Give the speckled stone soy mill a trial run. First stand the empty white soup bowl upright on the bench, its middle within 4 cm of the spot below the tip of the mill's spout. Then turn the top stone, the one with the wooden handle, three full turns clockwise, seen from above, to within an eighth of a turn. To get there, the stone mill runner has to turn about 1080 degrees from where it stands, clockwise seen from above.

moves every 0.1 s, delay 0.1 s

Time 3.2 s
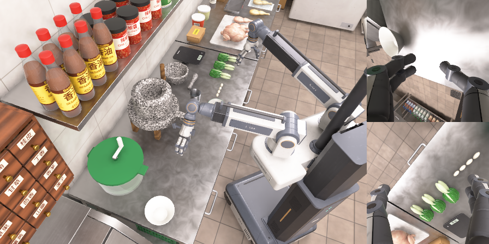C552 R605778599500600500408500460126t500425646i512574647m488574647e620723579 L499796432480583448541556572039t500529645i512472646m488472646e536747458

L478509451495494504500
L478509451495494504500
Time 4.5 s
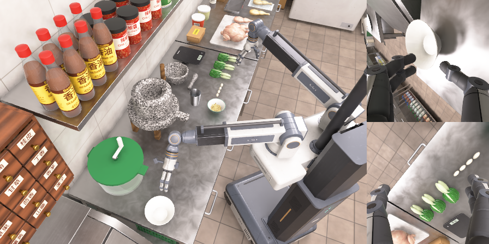C552 R605778599500600500408500460126t500425646i512574647m488574647e620723579 L481806393482571432518571568039t500529645i512472646m488472646e517761435

L502497501
hold
L501497500
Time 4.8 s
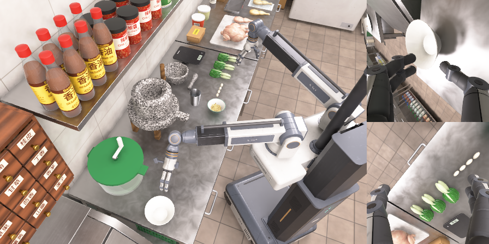C552 R605778599500600500408500460126t500425646i512574647m488574647e620723579 L481805393482571432518571568039t500529645i512472646m488472646e518760435

hold
hold
L498517493t500495500i500504500m500504500
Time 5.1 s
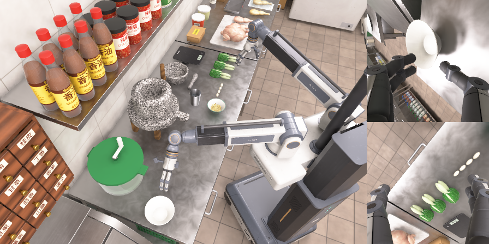C552 R605778599500600500408500460126t500425646i512574647m488574647e620723579 L481805393482571432518571568039t500529645i512472646m488472646e518760435

L495535486i500510500m500510500
L493542481t500495500i500504500m500504500
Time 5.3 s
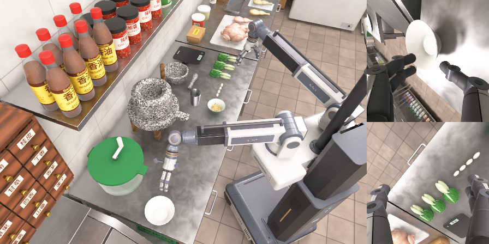C552 R605778599500600500408500460126t500425646i512574647m488574647e620723579 L480810391482571432518571568036t500527645i512474646m488474646e516766433

L495536481t500495500i500505500m500504500
L497526485t500495500i500504500m500504500
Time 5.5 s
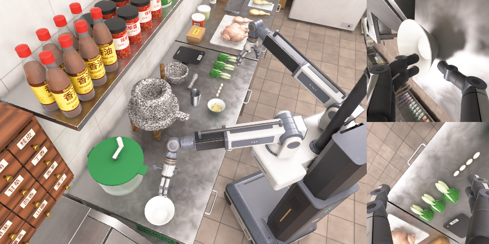C552 R605778599500600500408500460126t500425646i512574647m488574647e620723579 L479817388482571432518571568029t500524645i512478646m488478646e515770432

L499516490t500493498i500506499m500506499
L500507496t500498500i500502500m500502500
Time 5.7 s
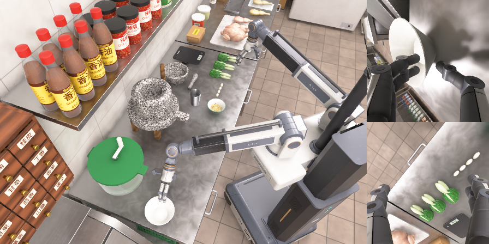C552 R605778599500600500408500460126t500425646i512574647m488574647e620723579 L478823385482571432518571568025t500521645i512480646m488479646e514775429

Lt500491497i500507498m500506498
L501499500t500482493i500513495m500513495
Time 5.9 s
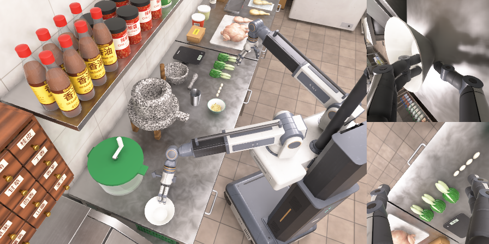C552 R605778599500600500408500460126t500425646i512574647m488574647e620723579 L478825384482571432518571568018t500518645i512483646m488482646e514777428

Lt500498500i500502500m500502500
Lt500493497i500507498m500507498
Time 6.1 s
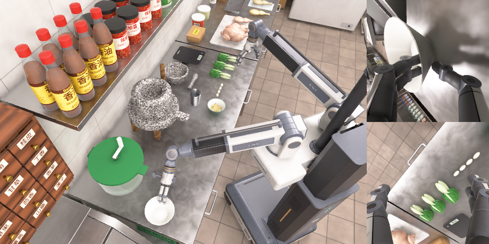C552 R605778599500600500408500460126t500425646i512574647m488574647e620723579 L478825384482571432518571568003t500508641i512488644m488489644e514777428

Lt500485492i500514494m500512495
Lt500479488i500518492m500517492
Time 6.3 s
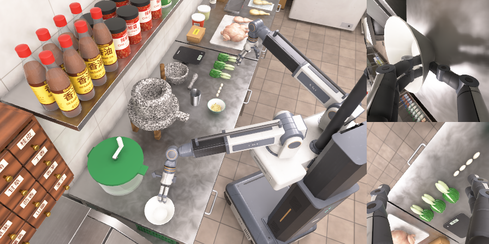C552 R605778599500600500408500460126t500425646i512574647m488574647e620723579 L478825384482571432518571568003t500509642i512489645m488490644e514777428

Lt500487493i500512495m500510496
Lt500487494i500514495m500512496
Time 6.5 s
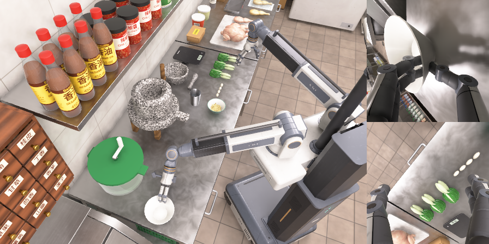C552 R605778599500600500408500460126t500425646i512574647m488574647e620723579 L478825384482571432518571568000t500507641i512490644m488491643e514777428

hold
Lt500486493m500512495
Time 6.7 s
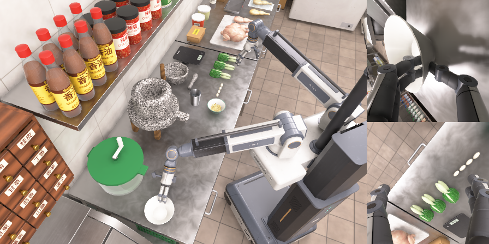C552 R605778599500600500408500460126t500425646i512574647m488574647e620723579 L478825384482571432518571568000t500507641i512490644m488491644e514777428

Lt500485493i500515494m500513495
L501497500
L503488504500499500500
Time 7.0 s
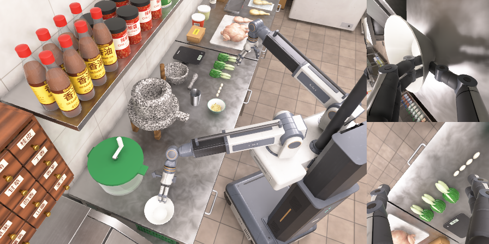C552 R605778599500600500408500460126t500425646i512574647m488574647e620723579 L478825384482571432518571568000t500507642i512490645m488492644e514777428

L507478510500498500500t500483491i500516493m500514493
L517478523500495500500
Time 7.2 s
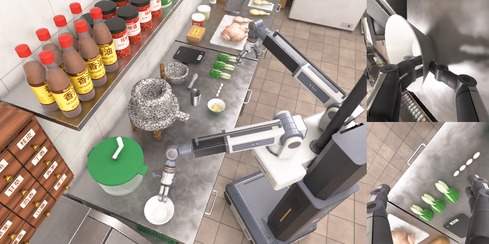C552 R605778599500600500408500460126t500425646i512574647m488574647e620723579 L478824384482571432518571568000t500507642i512491645m488492645e514775428

L527485536500493500500
L533492543500491500500t500481489i500518491m500518491
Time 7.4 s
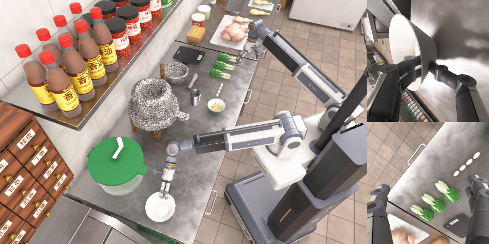C552 R605778599500600500408500460126t500425646i512574647m488574647e620723579 L481819389484571431516570569000t500507642i512491645m488491645e516771432

L535496543500491500500t500478486i500521489m500520489
L536498543500491500500t500475484i500523487m500523487
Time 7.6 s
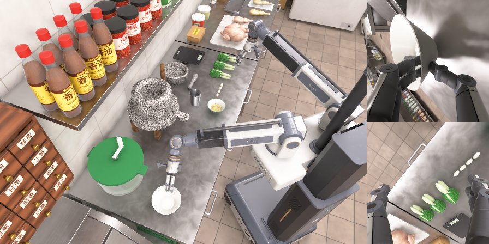C552 R605778599500600500408500460126t500425646i512574647m488574647e620723579 L489818400489571430511570570000t500507642i512491645m488491645e522770443

L537499543500491500500m500522488
L538499543500492500500t500476485
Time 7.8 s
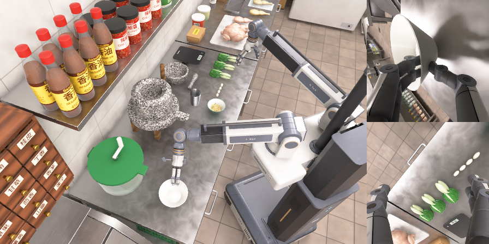C552 R605778599500600500408500460126t500425646i512574647m488574647e620723579 L495818406492571430508570571000t500506642i512491645m488491645e525770447

L538499542500493499500
L538499542500494499500
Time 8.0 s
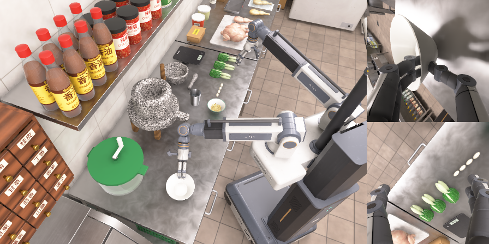C552 R605778599500600500408500460126t500425646i512574647m488574647e620723579 L505818417497571430503571571000t500506642i512491645m488491645e532770457

L537499543500495500500
L536499544
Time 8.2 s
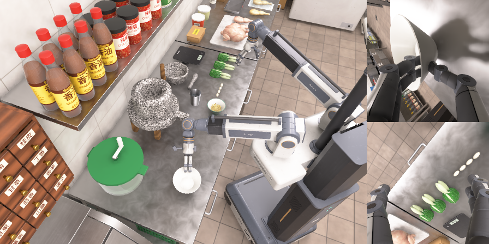C552 R605778599500600500408500460126t500425646i512574647m488574647e620723579 L510818424499571429501571571000t500506642i512491645m488491645e535770461

L536499544
L535499545500500499500
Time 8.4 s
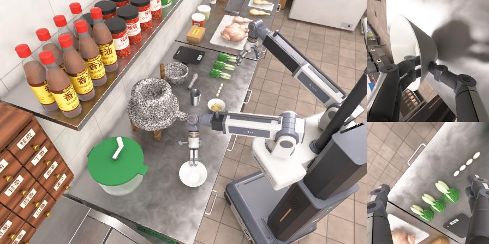C552 R605778599500600500408500460126t500425646i512574647m488574647e620723579 L519818435500571429499571571000t500506642i512491645m488491645e544769471

L533499546500502499500
L530499548500505499500
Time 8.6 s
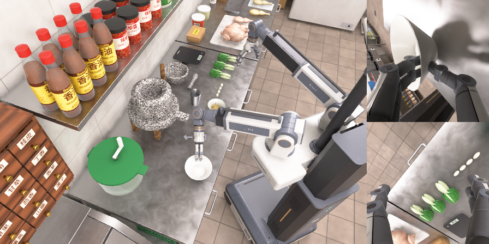C552 R605778599500600500408500460126t500425646i512574647m488574647e620723579 L527818444500571429500571571000t500506642i512491645m488491645e550769478

L527499550500509500500
L522499552500512500500i500524487m500523487
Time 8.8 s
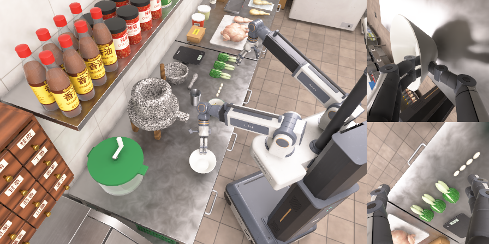C552 R605778599500600500408500460126t500425646i512574647m488574647e620723579 L532817454497570429503571570000t500506642i512491645m488491645e557769486

L517499553500515500500
L508499550501518499500
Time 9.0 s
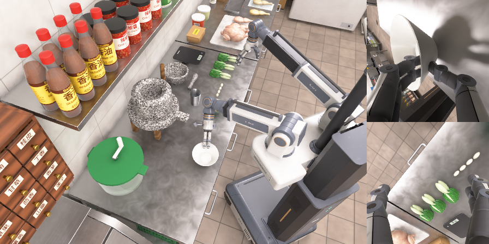C552 R605778599500600500408500460126t500425646i512574647m488574647e620723579 L536817465490570430509571570000t500506642i512491645m488491645e563769494

L501499546501519499500
L494499542500520500500
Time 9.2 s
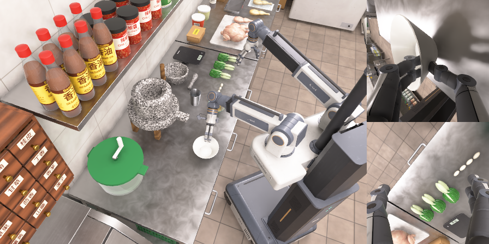C552 R605778599500600500408500460126t500425646i512574647m488574647e620723579 L538817473483570431516571569000t500506642i512491645m488491645e565769497

L489499539500520500500
L484499536500520500500
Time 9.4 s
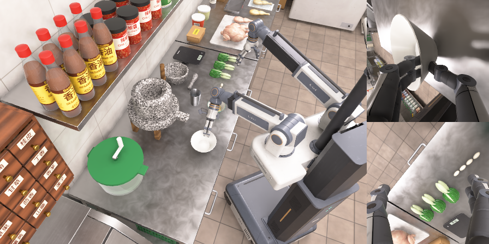C552 R605778599500600500408500460126t500425646i512574647m488574647e620723579 L536818484472570435528571564000t500506642i512491645m488491645e569770506

L479499534501519500500
L474504532501519500500
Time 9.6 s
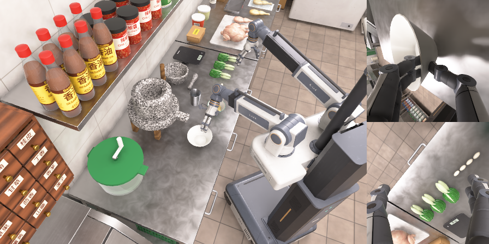C552 R605778599500600500408500460126t500425646i512574647m488574647e620723579 L533818490465571438535571561000t500506642i512491645m488491645e569770508

L472510530500518501500
L480516520500512501500
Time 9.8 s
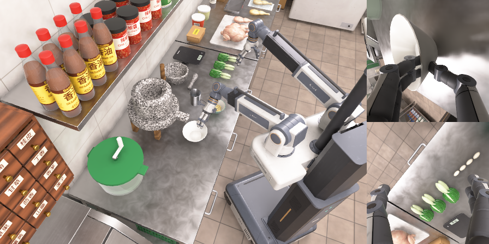C552 R605778599500600500408500460126t500425646i512574647m488574647e620723579 L526819498456571445545570555000t500506642i512491645m488491645e567772513

L491517509500506500500
L498511501
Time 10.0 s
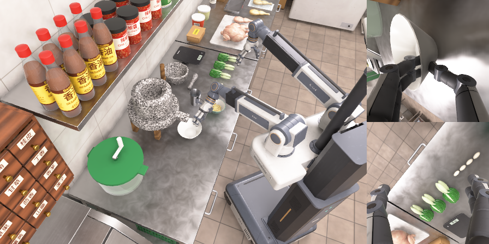C552 R605778599500600500408500460126t500425646i512574647m488574647e620723579 L522823502452571448549571551000t500506642i512491645m488491645e566775514

Lt500477486
hold
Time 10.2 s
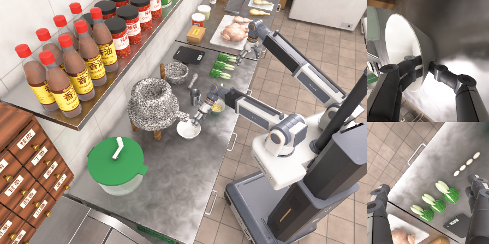C552 R605778599500600500408500460126t500425646i512574647m488574647e620723579 L522825503451571449549571551000t500506642i512491645m488492645e566776514

L501499499
hold
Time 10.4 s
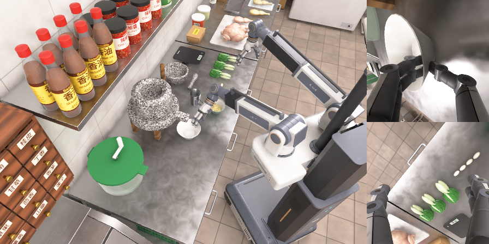C552 R605778599500600500408500460126t500425646i512574647m488574647e620723579 L522825503451571449549571551000t500507642i512491645m488492645e566776514

hold
L501499499
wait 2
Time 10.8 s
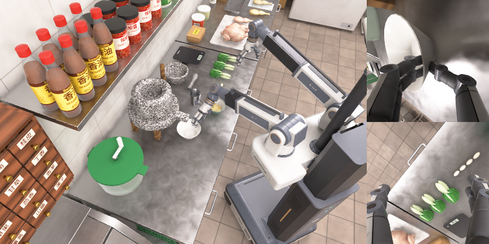C552 R605778599500600500408500460126t500425646i512574647m488574647e620723579 L522825502451571449549571551000t500507642i512491645m488492645e566776514

L500500499t500488494i500512495m500512495
Lt500499500i500501500m500500501
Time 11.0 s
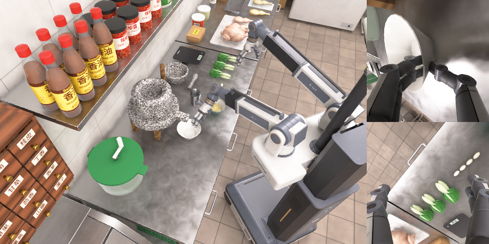C552 R605778599500600500408500460126t500425646i512574647m488574647e620723579 L522825502451571449549571551000t500507642i512491645m488492645e566776514

Lt500501500i500499500m500499500
Lt500503500i500498500m500498500
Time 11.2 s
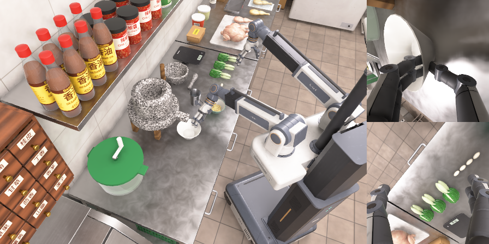C552 R605778599500600500408500460126t500425646i512574647m488574647e620723579 L522825502451571449549571551000t500508643i512490646m488491646e566776514

Lt500504500i500497499m500497499
Lt500503500
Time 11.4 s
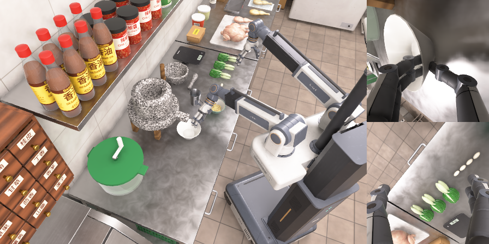C552 R605778599500600500408500460126t500425646i512574647m488574647e620723579 L522825502451571449549571551003t500509643i512488646m488490646e566776514

hold
L501498499t500502501i500498501m500497501
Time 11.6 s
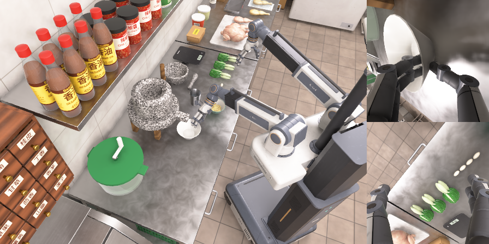C552 R605778599500600500408500460126t500425646i512574647m488574647e620723579 L521825502451571449549571551007t500511643i512487645m488488645e566776514

Lt500504502i500497501m500497501
Lt500505502m500497501
Lt500505502m500497501
hold
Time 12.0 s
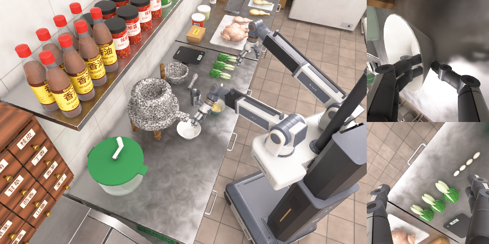C552 R605778599500600500408500460126t500425646i512574647m488574647e620723579 L522825502451571449549571551014t500515645i512484646m488485646e566776514

hold
L505488504t500502500i500498500m500498500
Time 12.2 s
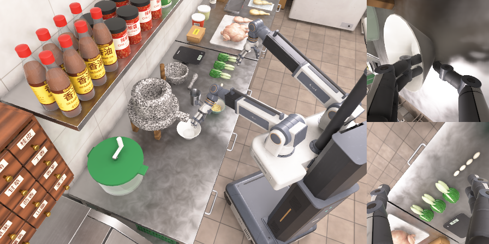C552 R605778599500600500408500460126t500425646i512574647m488574647e620723579 L522825502451571449549571551017t500517645i512484646m488484647e566776514

L508478508501500501500t500504500i500496500m500496500
L507471511505501505500
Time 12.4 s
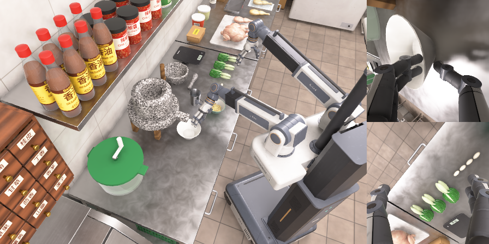C552 R605778599500600500408500460126t500425646i512574647m488574647e620723579 L523823503451571449549571551018t500518645i512483646m488483647e567775514

L503470512509502509500t500504500i500496500m500496500
L496466515512503512500
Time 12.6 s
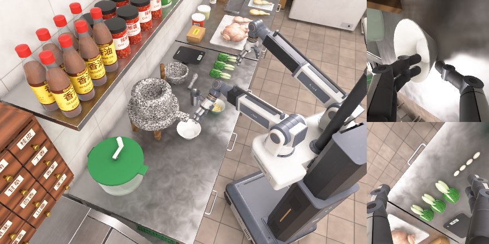C552 R605778599500600500408500460126t500425646i512574647m488574647e620723579 L524817506448571452547570553023t500521645i512481646m488480647e569770515

L490462518513503513500t500504500i500496500m500496500
L486460520513503513500
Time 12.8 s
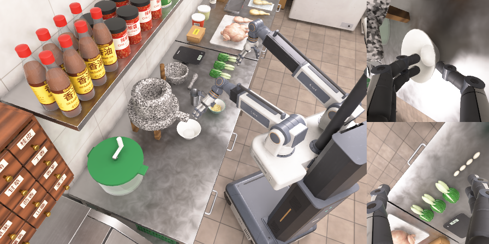C552 R605778599500600500408500460126t500425646i512574647m488574647e620723579 L522810510441570460542569559026t500522645i512479646m488479647e572765514

L484461521514503513500t500504500i500496500m500496500
L483462520514503513500t500505500i500495500m500495500
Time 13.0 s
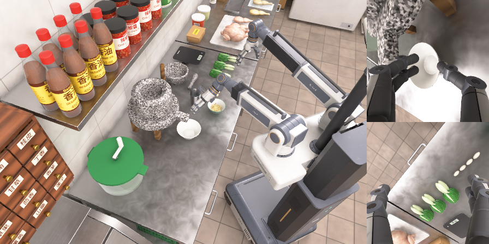C552 R605778599500600500408500460126t500425646i512574647m488574647e620723579 L518800515432567470536566566032t500525645i512476646m488476647e573757513

L484463518513503514500
L485465517513503514500
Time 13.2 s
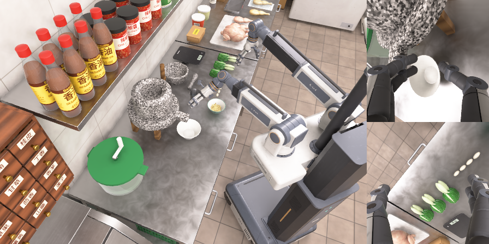C552 R605778599500600500408500460126t500425646i512574647m488574647e620723579 L515794519427564476532563570036t500527646i512474646m488474647e574755513

L486467517513503514500
L487468517514503513500
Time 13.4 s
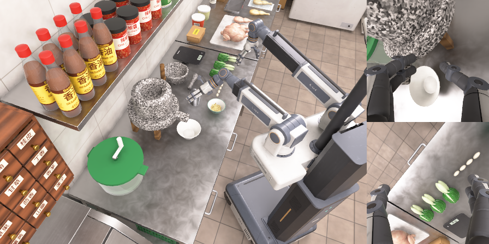C552 R605778599500600500408500460126t500425646i512574647m488574647e620723579 L511785523419557485527558577040t500529646i512472646m488472647e574751512

L488467517514503513500
L488465517513503513500
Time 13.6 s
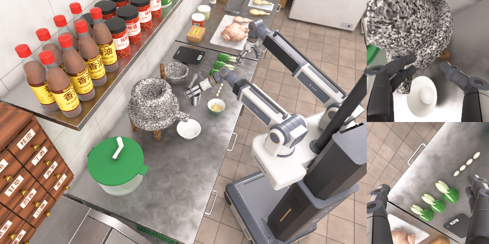C552 R605778599500600500408500460126t500425646i512574647m488574647e620723579 L508779527414551492523552582040t500529646i512472646m488472647e574749511

L488463518513503514500
L487461520514503514500
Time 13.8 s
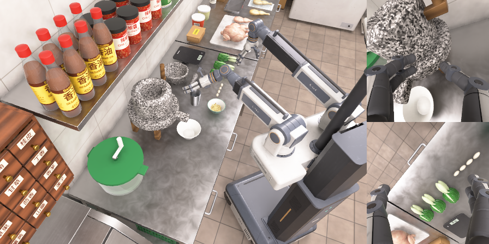C552 R605778599500600500408500460126t500425646i512574647m488574647e620723579 L505771531410543498520547586040t500529646i512472646m488472647e574746512

L487460521514503514500
L485460521513503513500
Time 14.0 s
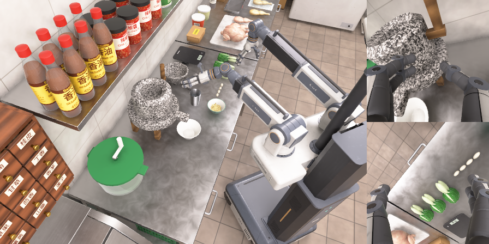C552 R605778599500600500408500460126t500425646i512574647m488574647e620723579 L503765535407537502518542589040t500529646i512472646m488472647e574745512

L484463520513503513500
L484470516513503514500
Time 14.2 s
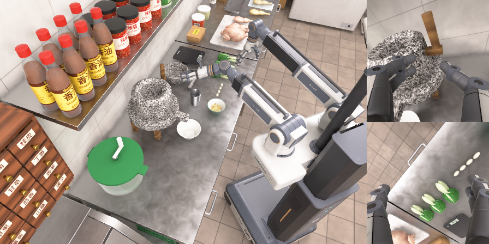C552 R605778599500600500408500460126t500425646i512574647m488574647e620723579 L499755541404526508516533593040t500529646i512472646m488472647e572742515

L486479511513503513500
L491489505508503508500
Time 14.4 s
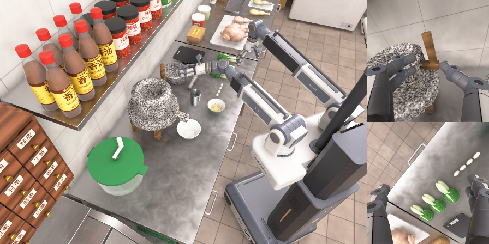C552 R605778599500600500408500460126t500425646i512574647m488574647e620723579 L496751543402518511516527595040t500529646i512472646m488472647e571742515

hold
L501498499500500501500
